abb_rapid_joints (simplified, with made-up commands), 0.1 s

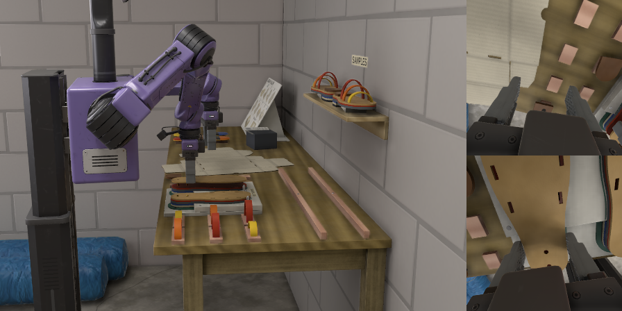R joints 133 -16 62 103 -32 -58 114, 294 128 67, 0 0 -100, -11 -99 0, 62. L joints 169 89 15 125 -50 -113 74, 391 367 118, 0 0 -100, 3 -100 0, 68. Torso joints 686. Base. Camera 96 -1624 520, 18 96 -21, 98 -19 0
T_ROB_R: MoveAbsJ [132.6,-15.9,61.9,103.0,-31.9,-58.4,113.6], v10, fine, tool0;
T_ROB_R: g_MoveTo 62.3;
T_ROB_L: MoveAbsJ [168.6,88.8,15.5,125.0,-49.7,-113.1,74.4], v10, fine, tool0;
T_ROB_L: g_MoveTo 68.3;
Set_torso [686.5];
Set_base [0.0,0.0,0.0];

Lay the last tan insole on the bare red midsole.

T_ROB_R: MoveAbsJ [132.1,-16.7,61.2,102.8,-32.5,-57.4,113.5], v40, fine, tool0;
T_ROB_R: g_MoveTo 49.1;
T_ROB_L: MoveAbsJ [168.6,88.7,15.5,125.0,-49.8,-113.0,74.4], v10, fine, tool0;
Set_base [0.1,0.0,0.0];
